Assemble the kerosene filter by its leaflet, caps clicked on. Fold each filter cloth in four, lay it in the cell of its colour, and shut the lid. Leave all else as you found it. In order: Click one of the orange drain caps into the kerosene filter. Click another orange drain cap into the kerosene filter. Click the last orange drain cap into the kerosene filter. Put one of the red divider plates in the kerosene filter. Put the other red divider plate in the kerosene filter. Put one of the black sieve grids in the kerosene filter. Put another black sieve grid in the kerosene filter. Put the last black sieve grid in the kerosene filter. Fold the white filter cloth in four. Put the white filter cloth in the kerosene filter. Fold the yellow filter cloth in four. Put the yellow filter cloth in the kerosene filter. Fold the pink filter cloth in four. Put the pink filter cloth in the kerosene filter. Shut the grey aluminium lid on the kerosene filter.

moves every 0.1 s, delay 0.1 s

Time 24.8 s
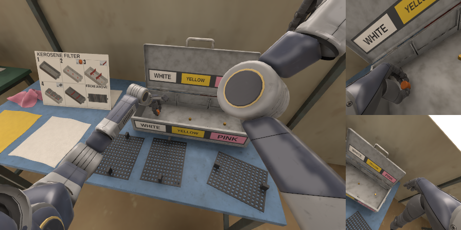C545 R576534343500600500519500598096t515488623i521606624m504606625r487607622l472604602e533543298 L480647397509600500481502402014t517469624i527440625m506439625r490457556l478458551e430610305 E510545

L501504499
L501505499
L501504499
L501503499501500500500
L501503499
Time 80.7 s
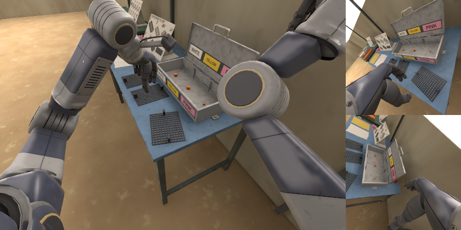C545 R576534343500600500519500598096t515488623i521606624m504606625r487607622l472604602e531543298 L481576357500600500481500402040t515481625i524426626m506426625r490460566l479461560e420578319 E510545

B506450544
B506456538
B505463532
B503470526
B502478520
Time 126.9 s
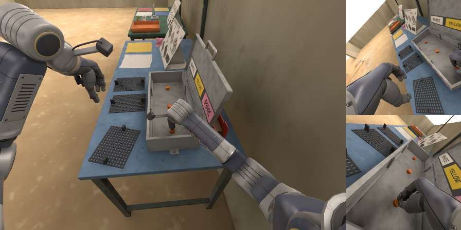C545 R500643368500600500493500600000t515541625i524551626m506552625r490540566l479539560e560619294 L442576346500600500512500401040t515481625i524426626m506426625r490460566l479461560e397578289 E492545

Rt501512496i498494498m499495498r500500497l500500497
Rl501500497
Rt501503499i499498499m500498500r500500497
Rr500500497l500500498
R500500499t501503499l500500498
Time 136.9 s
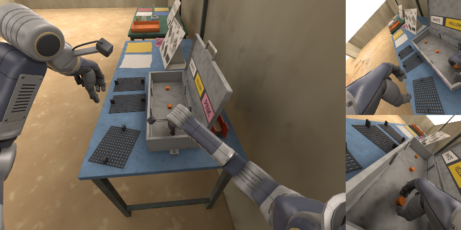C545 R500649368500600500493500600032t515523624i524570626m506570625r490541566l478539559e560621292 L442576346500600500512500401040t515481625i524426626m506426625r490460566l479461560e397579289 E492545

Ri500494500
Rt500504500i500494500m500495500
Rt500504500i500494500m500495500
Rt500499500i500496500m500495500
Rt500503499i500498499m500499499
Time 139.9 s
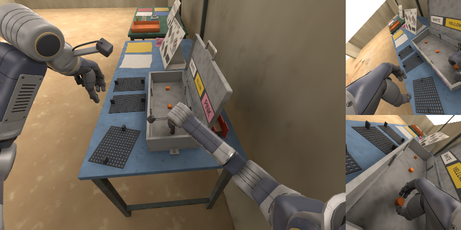C545 R500647368500600500493500600029t515524625i524567626m507568625r490541561l479540555e560620293 L442576346500600500512500401040t515481625i524426626m506426625r490460566l479461560e397579289 E492545

R500467497r500500502
R501461497r500500502l500500502e500484517
R503461494r500500502
R505465489500499500500r500500502
R509476478500496500500
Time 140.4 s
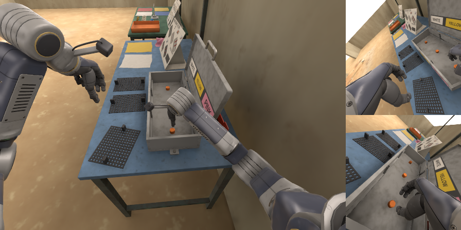C545 R501629366500600500493500600030t515524625i524570626m507569625r490540565l478540558e560614299 L442576346500600500512500401040t515481625i524426626m506426625r490460566l479461560e397578289 E492545

R514487469500495500500l501499501
R518494463499494500500
R519497461499494500500
R519499460500494500500e516514478
R519499459500493499500
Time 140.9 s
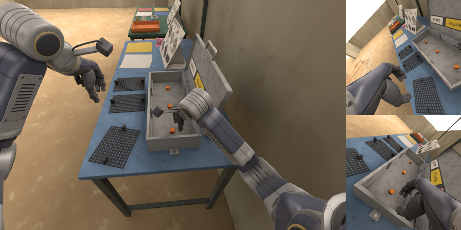C545 R507622350499600500484500599030t515524625i524570626m507569625r490540566l479539559e565619293 L442576346500600500512500401040t515481625i524426626m506426625r490460566l479461560e397578289 E492545

R520499459499493499500
R521499461499493500500
R525500467500491500500
R530500474500489499500
R536501482500488498500
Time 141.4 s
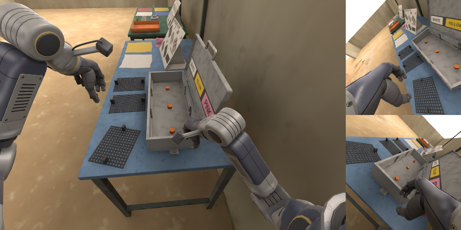C545 R519621329500600501470499595030t515524625i524570626m507569625r490540566l479539559e572627277 L442576346500600500512500401040t515481625i524426626m506426625r490460566l479461560e397578290 E492545

R541502488500487498500e512507467
R543502491501486498500
R543501493501485498500
R540501497501485498500
R537502503501486498500
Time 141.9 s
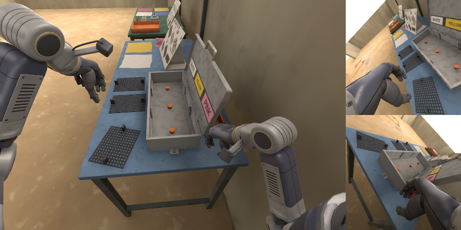C545 R540622323502600503447499585030t515524625i524570626m507569625r490540566l479539559e576632260 L442576346500600500512500401040t515481625i524426626m506426625r490460566l479461560e397579290 E492545

R531503515501488498500
R525503526501489498500
R520504533501489498500
R517504535501490498500
R514503531501492499500
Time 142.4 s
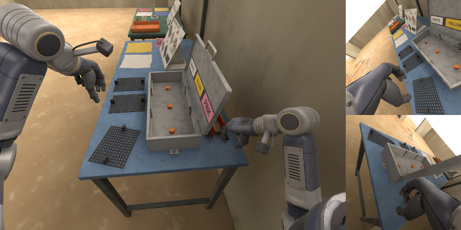C545 R556624332504600505429500570030t515524625i524570626m507569625r490540566l479539559e584627262 L442576346500600500512500401040t515481625i524426626m506426625r490460566l479461560e397579290 E492545

R511502524501493499500
R508500516
R505500509501498500500
hold
hold
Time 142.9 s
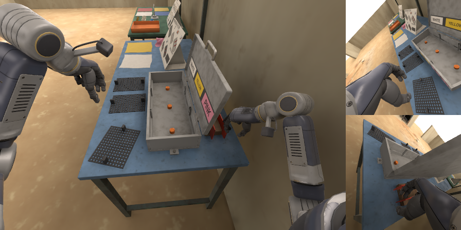C545 R562625344505600506422500563030t515524625i524570626m507569625r490540566l479539559e589622269 L442576346500600500512500401040t515481625i524426626m506426625r490460566l479461560e397579289 E492545

hold
hold
hold
R499500499
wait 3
R499499502501498499500e504496502
R499499506501497499500
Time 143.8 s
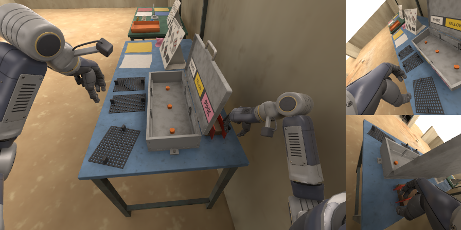C545 R562625345505600507422500562030t515524625i524570626m507569625r490540566l479539559e589622269 L442576346500600500512500401040t515481625i524426626m506426625r490460566l479461560e397579290 E492545

R499499513501495499500
R498499520502492499500
R497499527504489499500
R496499532505486498500
R496499535505485498500
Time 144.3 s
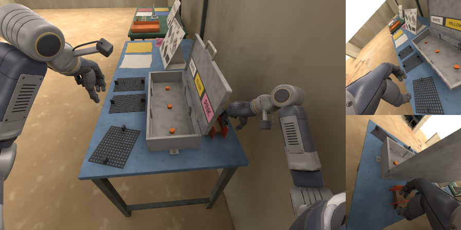C545 R562625354506599511414500551030t515524625i524570626m507569625r490540566l479539559e592617275 L442576346500600500512500401040t515481625i524426626m506426625r490460566l479461560e397579290 E492545

R496499535505485498500
R497500531505486498500
R497501526505486498500
R498502520506485499500
R500503514507485499500
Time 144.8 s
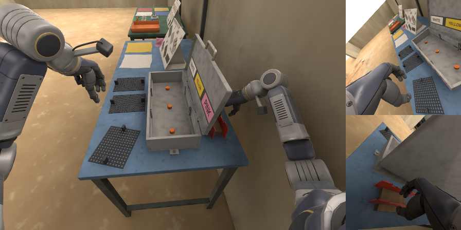C545 R560626373506598521403500525030t515524625i524570626m507569625r490540566l479539559e591606290 L442576346500600500512500401040t515481625i524426626m506426625r490460566l479461560e397579289 E492545

R501504511506486499500
R500504509506487500500
R500503508505489500500
R499502506504491500500
R499501504503493499500
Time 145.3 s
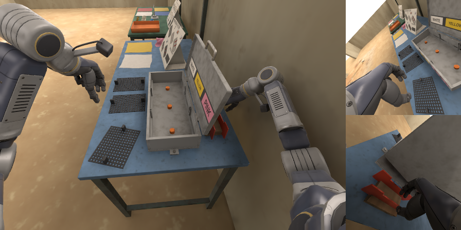C545 R560628379500595531400499502030t515524625i524570626m507569625r490540566l479539559e589602295 L442576346500600500512500401040t515481625i524426626m506426625r490460566l479461560e397579289 E492545

R500501501502496499500
hold
R500499499
hold
hold
R499501499
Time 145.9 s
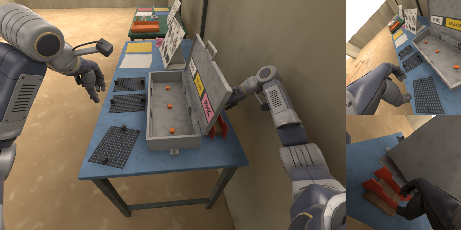C545 R560628381498594534400501493030t515524625i524570626m507569625r490540566l479539559e588601297 L442576346500600500512500401040t515481625i524426626m506426625r490460566l479461560e397579289 E492545

R500504499
R500508498
R499511498500500501500
R499515499e500502499
R500516499e500502499
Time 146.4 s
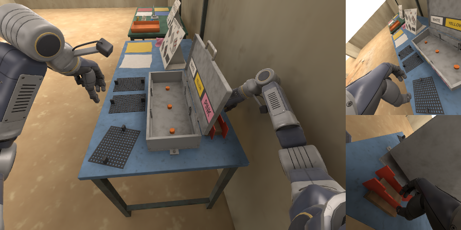C545 R560632381498594534400500493030t515524625i524570626m507569625r490540566l479539559e588602296 L442576346500600500512500401040t515481625i524426626m506426625r490460566l479461560e397579289 E492545

R501515498
R500513498500500500500
R499509499
R499505499
hold
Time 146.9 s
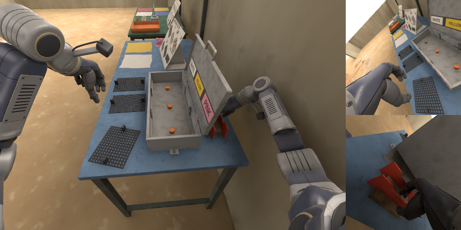C545 R560640381497594534400500493030t515524625i524570626m507569625r490540566l479539559e587604295 L442576346500600500512500401040t515481625i524426626m506426625r490460566l479461560e397579289 E492545

hold
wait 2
Rt500505500i500494500m500496500
Rt500506500i500493500m500495500
Rt500506500i500493500m500495500
Rt500505500i500493500m500495500
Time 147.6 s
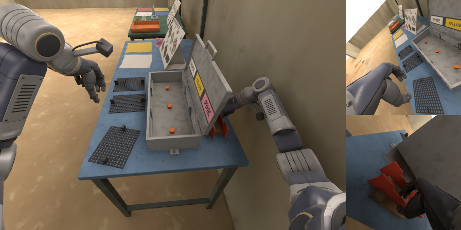C545 R560640381497594534400500493021t515529625i524564626m507565625r490540566l479539559e587605294 L442576346500600500512500401040t515481625i524426626m506426625r490460566l479461560e397579289 E492545

Rt500504500i500493500m500495500
Rt500505500i500493499m500495500
Rt500505500i500492499m500494500
Rt500505500i500494500m500494500
Rt500505500m500494500
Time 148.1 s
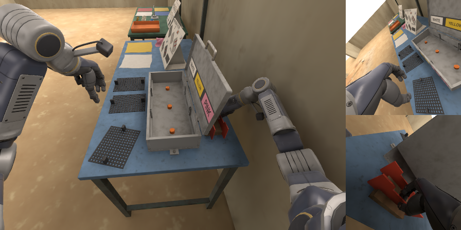C545 R560640381497594534400500493005t515536625i524554626m507557626r490540566l479539559e587605294 L442576346500600500512500401040t515481625i524426626m506426625r490460566l479461560e397579289 E492545

Rt500501499i499498499
Rt501509497i498494497m499497498r500500499l500500499
Rt502518493i497491496m499494496r500500497l500500497
Rt503524490i497488495m499492495
Rr500500497l501501497
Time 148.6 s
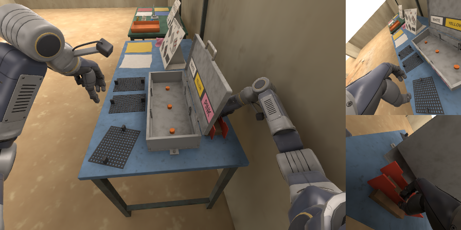C545 R560640381497594534400500493000t515538624i524552626m506553625r490540564l479539557e587605294 L442576346500600500512500401040t515481625i524426626m506426625r490460566l479461560e397579289 E492545

Ri496487495m499491495r500500497l501501498
Rt502521491l501501498
Rr500500497l500500498
hold
R500498499i498487494r500501497l500500498
R500495499
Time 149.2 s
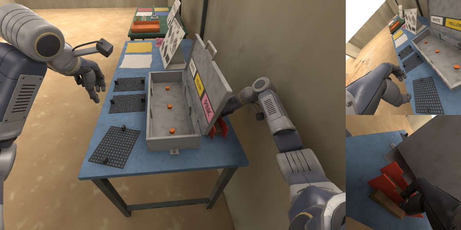C545 R560640381497594534400500493000t514539624i522552626m505553625r490540559l479540554e587605294 L442576346500600500512500401040t515481625i524426626m506426625r490460566l479461560e397579289 E492545

R500492499500500500500
R500489499r499501498l500501499
R500485499
R500483499
R500484498
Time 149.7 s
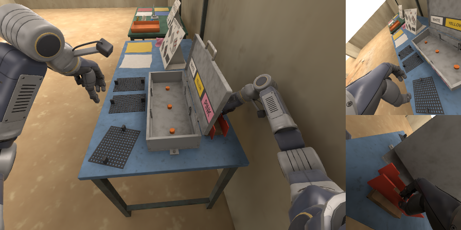C545 R560636381497594534400500493000t515539624i524552626m505552625r490542556l478541552e588603295 L442576346500600500512500401040t515481625i524426626m506426625r490460566l479461560e397579289 E492545

R500487498
R500491499
R500494499
hold
hold
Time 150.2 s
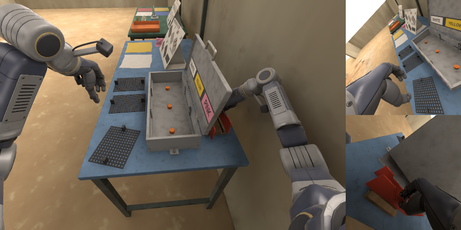C545 R560630381497594534400500493000t514539624i524551625m505553625r490542556l478541552e588601296 L442576346500600500512500401040t515481625i524426626m506426625r490460566l479461560e397579289 E492545

hold
hold
Re492504503
Re487508505
R499499499e485507505
Re486506505
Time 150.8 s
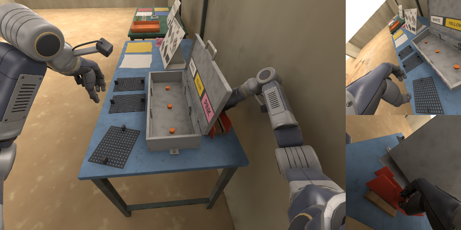C545 R560630381497594534400499493000t514539624i524551625m505553625r490542556l478541552e586603297 L442576346500600500512500401040t515481625i524426626m506426625r490460566l479461560e397578289 E492545

R500499497500501499500
R500498494500502499500
R502496488500505500500
R503496481500508500500
R504496475500510500500m500492496r500501499l500501499
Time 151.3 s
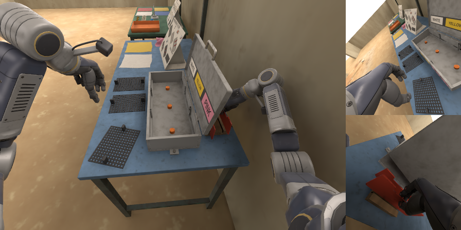C545 R561629378499594534400500499000t514539624i524551625m505553625r490542556l478541552e583607295 L442576346500600500512500401040t515481625i524426626m506426625r490460566l479461560e397578289 E492545

R503495469500512500500
R503496466500514500500
R502497466500515500500
R501498468500516500500
R500499468500516500500
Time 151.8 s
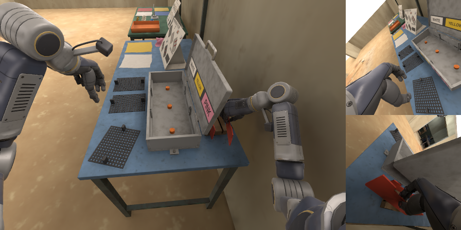C545 R562628361508594533403500524000t514539624i524551625m506553625r490543555l478542551e582620281 L442576346500600500512500401040t515481625i524426626m506426625r490460566l479461560e397578290 E492545

R500500468500515500500
R500500468500515500500
R500500468500516500500
R500500469500516500500
R497500472500515500500
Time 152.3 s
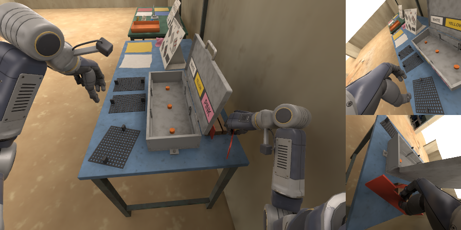C545 R563628344518594530415500552000t514539624i524551625m506553625r490543555l478542551e574631266 L442576346500600500512500401040t515481625i524426626m506426625r490460566l479461560e397578290 E492545

R492500476501515501500
R487499480502515502500
R483498483503515503500
R480498485504514503500
R480499486504514503500
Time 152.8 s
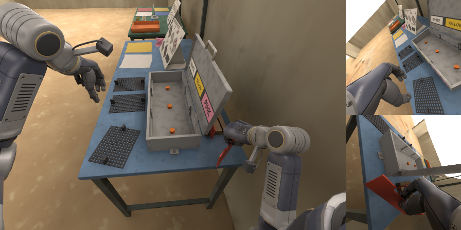C545 R556628333523593528433494574000t514539624i524551625m506553625r490543555l478542551e561637253 L442576346500600500512500401040t515481625i524426626m506426625r490460566l479461560e397578290 E492545

R480499487504515503500
R480499487504515503500
R478498488504513503500
R475497490505511503500i496487494
R471496494505510502500
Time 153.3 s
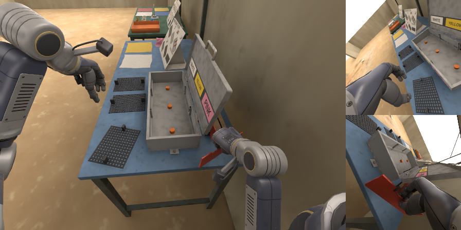C545 R545627327525593529455485588000t514539624i524551625m506553625r490543555l478542551e547639239 L442576346500600500512500401040t515481625i524426626m506426625r490460566l479461560e397578290 E492545

R467495497504508501500
R465495499504507501500
R465495499505506502500
R465496499505506502500
R464495499504506501500
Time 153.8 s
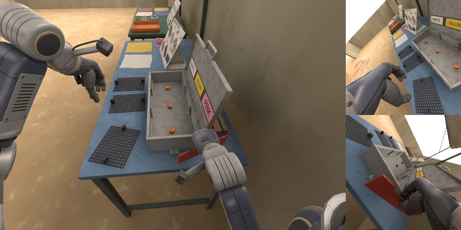C545 R526625326527590533468476592000t514539624i523551625m506553625r490543555l478542551e549638238 L442576346500600500512500401040t515481625i524426626m506426625r490460566l479461560e397578290 E492545

R464495500504506501500
R465495501504506502500
R469492505503505502500
R473486511502504501500
R476483517501504500500
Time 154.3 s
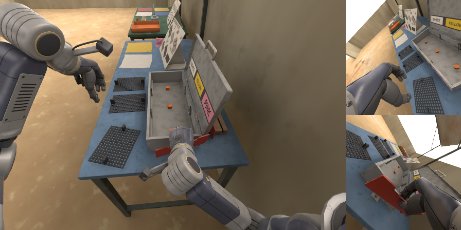C545 R507621329529588537478468592000t514539624i523551625m506553625r490543555l478542551e555636265 L442576346500600500512500401040t515481625i524426626m506426625r490460566l479461560e397578290 E492545

R479482521499503500500
R484484525496503500500
R490489530494503500500
R494493534492503500500
R497496536491503500500
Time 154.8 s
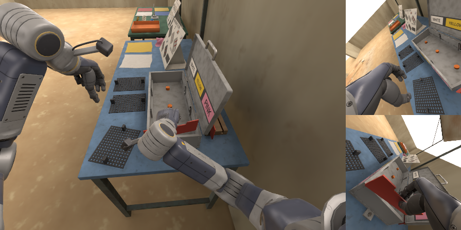C545 R498614343532590529485475596000t514539624i523551625m506553625r490543555l478542551e545625289 L442576346500600500512500401040t515481625i524426626m506426625r490460566l479461560e397578290 E492545

R498498537492503499500
R499500537493502499500
R499500537494502500500
R500500537495502500500
R500500537495502500500
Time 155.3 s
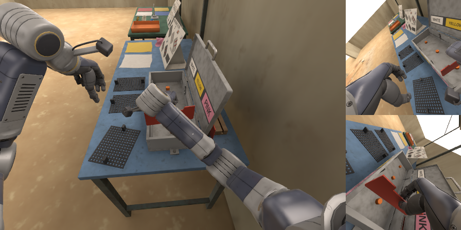C545 R497614363533593513490490599000t514539624i523551625m506553625r490543555l478542551e540614300 L442576346500600500512500401040t515481625i524426626m506426625r490460566l479461560e397578289 E492545

R500501537495502500500e493476517
R501501536496502500500
R502501536497501500500
R501502531498501500500
R502503525499500500500
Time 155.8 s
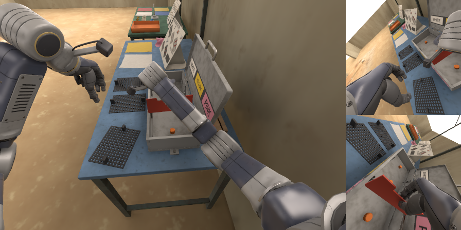C545 R497615383534594503493500600000t514539624i523551625m506553625r490543555l478542551e535602308 L442576346500600500512500401040t515481625i524426626m506426625r490460566l479461560e397578289 E492545

R503503518
R502501511
R501500505501500500500
hold
hold
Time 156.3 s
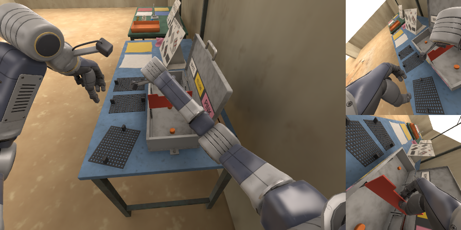C545 R498616390534594502493500600000t514539624i523551625m506553625r490543555l478542551e533597311 L442576346500600500512500401040t515481625i524426626m506426625r490460566l479461560e397578289 E492545

R501499499
hold
R502499499
R502499499
R502499499
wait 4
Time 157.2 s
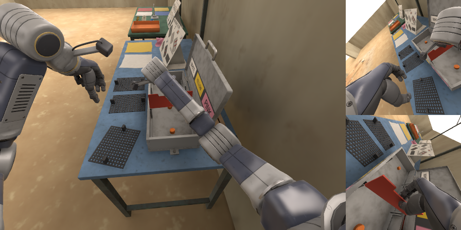C545 R498616390534594502493500600000t514539624i523551625m506553625r490543555l478542551e534597310 L442576346500600500512500401040t515481625i524426626m506426625r490460566l479461560e397578289 E492545

R501500499501501500500
R501501499502502500500
R500502499503502500500
R500503499503502500500
R501503498504503500500
R501502498504503500500
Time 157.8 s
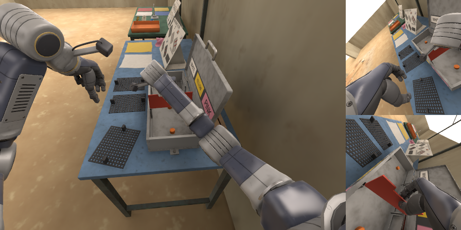C545 R498617391534594505496496600000t514539624i523551625m506553625r490543555l478542551e534598310 L442576346500600500512500401040t515481625i524426626m506426625r490460566l479461560e397578289 E492545

R501502499503502500500
R501502499502501500500
R501501499501501500500
hold
hold
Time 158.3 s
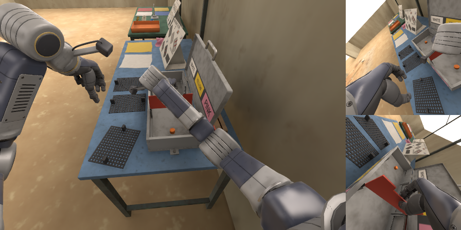C545 R498619391535593508500491600000t514539624i523551625m506553625r490543555l478542551e534600309 L442576346500600500512500401040t515481625i524426626m506426625r490460566l479461560e397578289 E492545

R500499498501500500500
R500500498501500501500
R501502499
R501504499
R501506499
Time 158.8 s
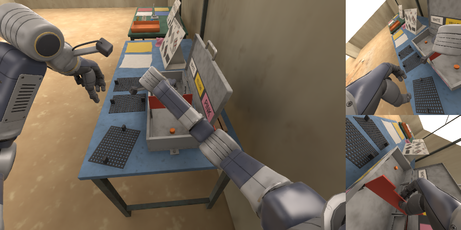C545 R498619391534594509500491600000t514539624i523551625m506553625r490543555l478542551e534601308 L442576346500600500512500401040t515481625i524426626m506426625r490460566l479461560e397578289 E492545

R500507499
R501508499
R501507499
R501506499
R500504499
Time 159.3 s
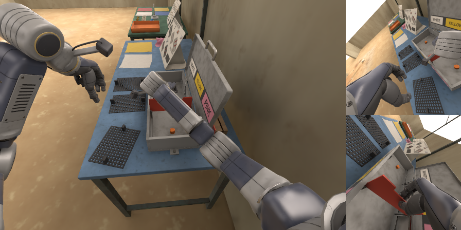C545 R498624391534594509500491600000t514539624i523551625m506553625r490543555l478542551e534603307 L442576346500600500512500401040t515481625i524426626m506426625r490460566l479461560e397578289 E492545

R501503499t503520492i497486494
R501501498
R501500498
R500500499
hold
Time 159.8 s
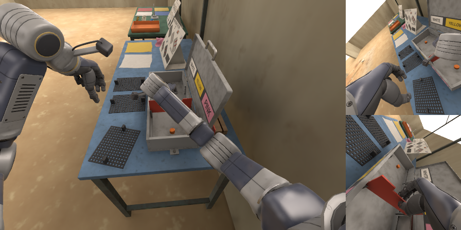C545 R498625391534594509500491600000t515538624i528550625m506553625r490543555l478542551e534604307 L442576346500600500512500401040t515481625i524426626m506426625r490460566l479461560e397578289 E492545

hold
R500500498
R500502498
R500505499
R499508499t503522492i492487494
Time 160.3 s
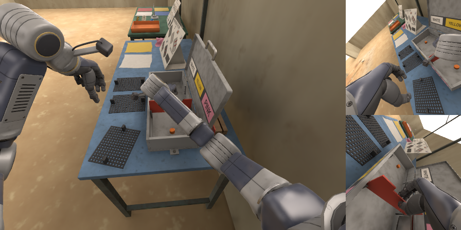C545 R498626391534594509501490600000t515538624i528550625m506553625r490543555l478542551e534604307 L442576346500600500512500401040t515481625i524426626m506426625r490460566l479461560e397578289 E492545

R499511498
R500513499
R501514499
R501514499
R501514499
